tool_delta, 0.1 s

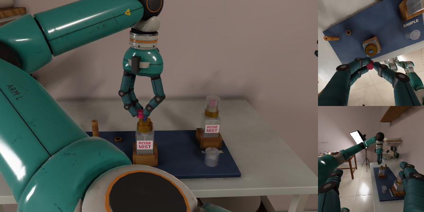R 347 108 457, -100 7 0, 0 -2 100, 126, tips 0 -75 146, 12 74 147, -12 74 147. L -37 257 536, -4 100 2, 93 5 -37, 6, tips 0 13 146, 12 -8 146, -12 -12 147. Base. Camera 430, 1 42 91, 100 -2 0

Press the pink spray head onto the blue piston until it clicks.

R500500500 L515500504500500500494t500490496i500506498m500510496 B500500500
